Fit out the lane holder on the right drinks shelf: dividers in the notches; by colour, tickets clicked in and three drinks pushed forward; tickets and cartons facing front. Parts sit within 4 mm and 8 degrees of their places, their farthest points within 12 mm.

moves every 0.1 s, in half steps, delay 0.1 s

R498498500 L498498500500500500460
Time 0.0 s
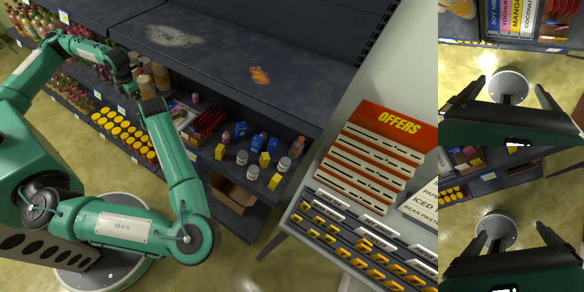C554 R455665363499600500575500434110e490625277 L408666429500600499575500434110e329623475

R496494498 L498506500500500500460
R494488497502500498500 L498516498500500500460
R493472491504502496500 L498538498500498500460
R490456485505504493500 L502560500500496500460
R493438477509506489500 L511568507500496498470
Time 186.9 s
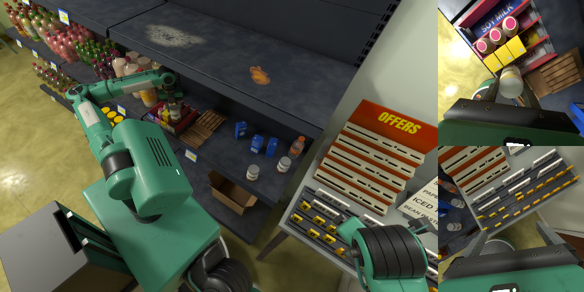C554 R587640278535591523555500416110e584643191 L444701453500600499598500518048e357654423

L497532494
L495544494
L493544493502500500500
L493538493
L497524494
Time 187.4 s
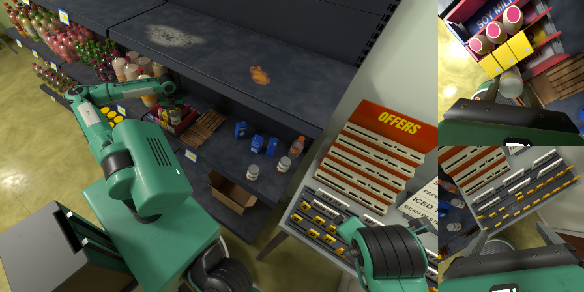C554 R587640278535591523555500416110e584643191 L443713452500600500598500518048e356655421

L498512496
L500504498
hold
hold
L498502500500500500510
L498502498500500500507
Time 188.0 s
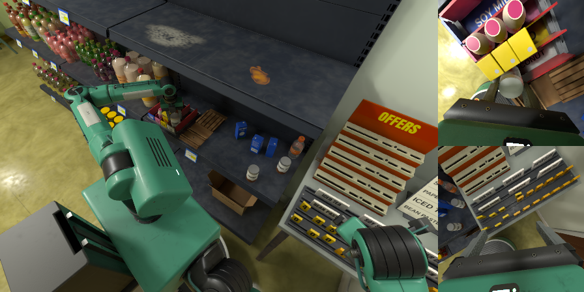C554 R587640278535591523555500416110e584643191 L443713452500600500598500518048e356655421

hold
L500500500
L500496500
L500488498
L498476498
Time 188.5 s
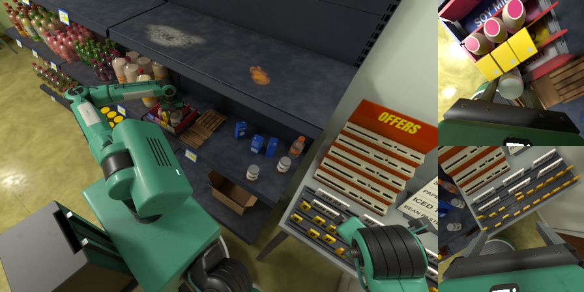C554 R587640278535591523555500416110e584643191 L443714452500600500598500518055e356655421

L498460498
L500450498500500500510
L505460493
L515476486
L533488472e524500522
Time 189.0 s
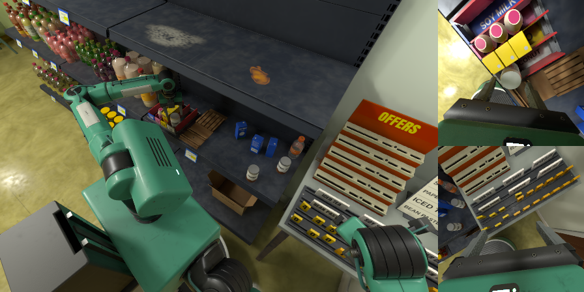C554 R587640278535591523555500416110e584643191 L444704450500600500598500518065e357654422

L554496456e539502530
L572498438e554504538
L585500427
L594498420
L598498417
